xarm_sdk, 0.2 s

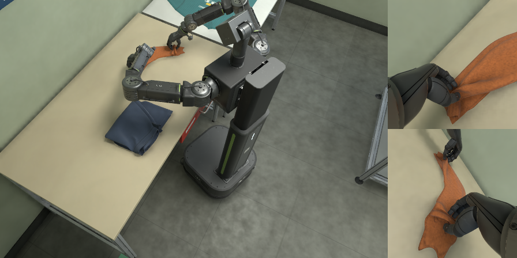R 555 -59 847, 0 0 -100, 60 80 0, 20, tips 13 22 104, 18 55 105, 3 56 105, -10 54 102, -24 56 92. L 588 211 849, 0 -1 -100, -96 -28 0, 13, tips 13 -27 103, 18 -52 105, 3 -54 105, -11 -52 102, -23 -54 92. Base. Camera -481 847 2158, 35 -39 -86, -69 -72 5
right.set_servo_cartesian([554.8, -58.7, 846.9, -179.9, -0.1, 143.0])
right.set_gripper_position(214)
right.move_thumb(12.8, 22.4, 104.0)
right.move_index(17.8, 54.9, 105.4)
right.move_middle(3.5, 55.7, 105.2)
right.move_ring(-10.4, 54.0, 102.3)
right.move_little(-23.5, 55.9, 92.1)
left.set_servo_cartesian([588.1, 210.6, 849.2, -179.9, -0.3, -74.0])
left.set_gripper_position(140)
left.move_thumb(13.0, -27.4, 103.3)
left.move_index(17.8, -52.3, 104.6)
left.move_middle(3.2, -54.2, 104.9)
left.move_ring(-11.0, -51.9, 102.2)
left.move_little(-23.5, -54.0, 91.8)
base.move(0.0, 0.0, 0.0)

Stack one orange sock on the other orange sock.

right.set_servo_cartesian([557.0, -55.5, 847.3, -179.9, -0.1, 142.9])
right.set_gripper_position(221)
right.move_thumb(12.8, 22.5, 105.0)
right.move_index(17.8, 55.8, 105.3)
right.move_middle(3.5, 56.4, 105.1)
right.move_ring(-10.4, 57.0, 102.3)
right.move_little(-23.5, 58.0, 92.1)
left.set_servo_cartesian([589.0, 209.8, 849.3, -179.9, -0.3, -74.0])
left.set_gripper_position(184)
left.move_thumb(12.1, -24.4, 105.0)
left.move_index(17.8, -54.9, 105.6)
left.move_middle(3.2, -54.5, 105.8)
left.move_ring(-11.0, -54.8, 102.1)
left.move_little(-23.4, -56.6, 91.8)
base.move(-0.1, 0.0, 0.0)
